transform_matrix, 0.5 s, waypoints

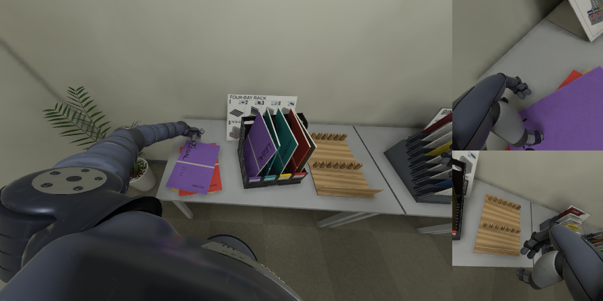R 513 -382 1247, -9 0 -100, 99 -5 -9, 22, tips 15 28 124, 23 65 125, 6 65 125, -10 40 66, -22 39 60. L 588 472 804, -8 -7 -99, -96 -27 10, 66, tips 15 -6 124, 24 -87 125, 7 -87 125, -10 -40 66, -21 -39 60. Base. Head 26 54. Camera 115 32 1564, 52 25 -81, 43 -90 0
right matrix: 0.053 0.995 -0.086 0.513 0.999 -0.053 -0.002 -0.382 -0.006 -0.086 -0.996 1.247; gripper: 0.022; thumb: 0.015 0.028 0.124; index: 0.023 0.065 0.125; middle: 0.006 0.065 0.125; ring: -0.010 0.040 0.066; little: -0.022 0.039 0.060
left matrix: 0.279 -0.957 -0.083 0.588 -0.959 -0.274 -0.068 0.472 0.042 0.098 -0.994 0.804; gripper: 0.066; thumb: 0.015 -0.006 0.124; index: 0.024 -0.087 0.125; middle: 0.007 -0.087 0.125; ring: -0.010 -0.040 0.066; little: -0.021 -0.039 0.060
base: 0.000 0.000 0.000
head: 0.449 0.950

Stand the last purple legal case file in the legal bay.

right matrix: 0.053 0.995 -0.086 0.513 0.999 -0.053 -0.001 -0.382 -0.006 -0.086 -0.996 1.247; little: -0.021 0.039 0.059
left matrix: 0.286 -0.955 -0.084 0.575 -0.957 -0.280 -0.069 0.463 0.043 0.100 -0.994 0.782
head: 0.451 0.951
